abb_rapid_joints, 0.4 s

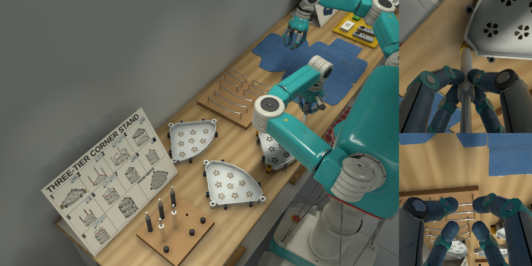R joints 63 77 -44 96 105 -90 -90, 478 -349 199, 6 30 -95, -57 79 22, 25, tips 0 -19 123, 19 0 123, 0 19 123, -19 0 123. L joints 96 6 -72 94 -90 90 -164, 290 -108 128, 0 -1 -100, 3 100 -1, 10, tips 0 12 123, 11 0 123, 0 -12 122, -13 0 123. Torso joints 400. Camera 81 1000 1268, 34 -53 -77, -85 -53 0
T_ROB_R: MoveAbsJ [63.4,76.6,-43.9,95.9,105.1,-89.9,-89.6], vmax, fine, tool0;
T_ROB_R: g_MoveTo 25.2;
T_ROB_R: Set_thumb [0.0,-19.4,123.2];
T_ROB_R: Set_index [19.1,0.0,123.0];
T_ROB_R: Set_middle [0.0,19.1,123.0];
T_ROB_R: Set_ring [-19.1,0.0,123.0];
T_ROB_L: MoveAbsJ [96.0,5.7,-71.6,94.4,-89.9,90.1,-164.4], vmax, fine, tool0;
T_ROB_L: g_MoveTo 10.2;
T_ROB_L: Set_thumb [0.0,12.0,123.0];
T_ROB_L: Set_index [10.9,0.0,122.9];
T_ROB_L: Set_middle [0.0,-11.6,122.4];
T_ROB_L: Set_ring [-12.6,0.0,122.7];
Set_torso [400.2];

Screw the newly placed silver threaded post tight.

T_ROB_R: Set_index [19.1,0.0,122.7];
T_ROB_R: Set_middle [0.0,19.1,122.7];
T_ROB_R: Set_ring [-19.1,0.0,122.7];
T_ROB_L: MoveAbsJ [96.1,5.8,-71.7,94.5,-89.9,90.0,-151.1], vmax, fine, tool0;
T_ROB_L: g_MoveTo 17.8;
T_ROB_L: Set_thumb [0.0,16.2,123.0];
T_ROB_L: Set_index [14.0,0.0,123.3];
T_ROB_L: Set_middle [0.0,-15.7,122.8];
T_ROB_L: Set_ring [-15.6,0.0,122.9];
